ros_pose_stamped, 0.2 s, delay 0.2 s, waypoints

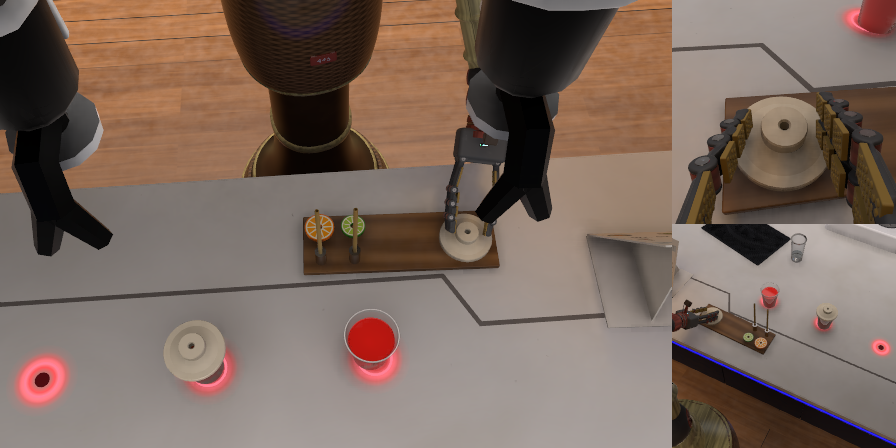R 678 165 976, 76 -34 -55, -35 -93 10, 58. Camera 1152 -216 2049, -45 11 -89, 27 96 -2
pose: {position: {x: 0.6778, y: 0.1648, z: 0.9763}, orientation: {x: 0.871, y: -0.133, z: 0.455, w: 0.127}}
gripper: {position: 0.0584}

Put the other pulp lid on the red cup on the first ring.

pose: {position: {x: 0.6780, y: 0.1649, z: 0.9762}, orientation: {x: 0.870, y: -0.133, z: 0.459, w: 0.124}}
gripper: {position: 0.0384}
